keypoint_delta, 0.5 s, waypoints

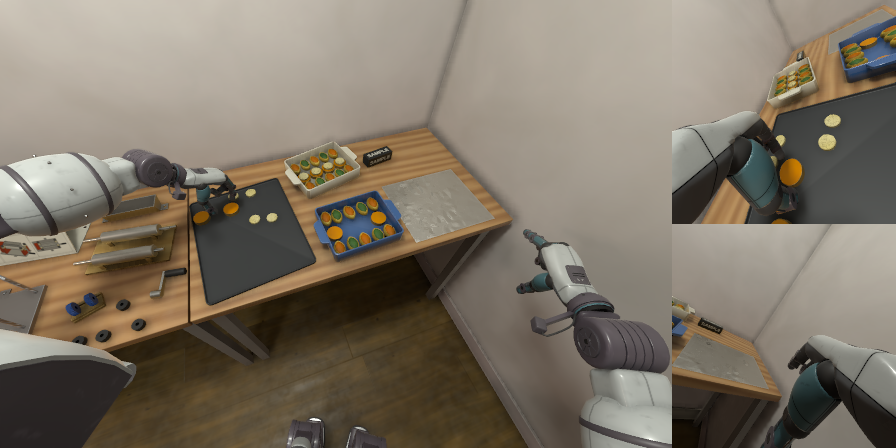R 480 583 317, 9 83 55, 14 -56 82, 86, tips 21 -14 152, 22 130 153, 9 54 93. L -376 652 572, 0 100 0, -59 0 -81, 33, tips 21 -21 153, 21 -96 155, 9 -54 93. Base. Head 9 53. Camera 1519, 0 80 60, 100 0 0

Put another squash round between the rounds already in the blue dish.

R500500500499502497500497504t500500500i500500500m500500500 L511527512495500497504499507t500504500i500497500m500500500 B500500500
